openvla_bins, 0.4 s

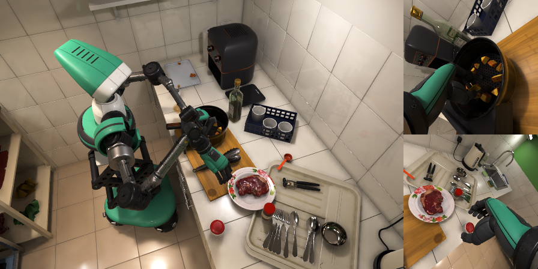R 67 146 989, 3 63 77, 81 43 -39, 54, tips 15 12 124, 21 81 126, 4 81 126, -12 82 122, -27 84 109. L -6 -47 1348, -14 47 87, -73 54 -42, 8, tips 15 -34 124, 24 -57 125, 6 -57 125, -10 -43 56, -22 -42 51. Base. Camera 1123, -4 -63 -77

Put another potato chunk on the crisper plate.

128 128 128 128 128 128 144 128 128 128 128 128 128 128 128 128 128 128 128 128 128 128 129 152 157 128 128 128 0 128 128 128 128 128 128 128 128 128 128 128 128 128 128 128 128 128 128
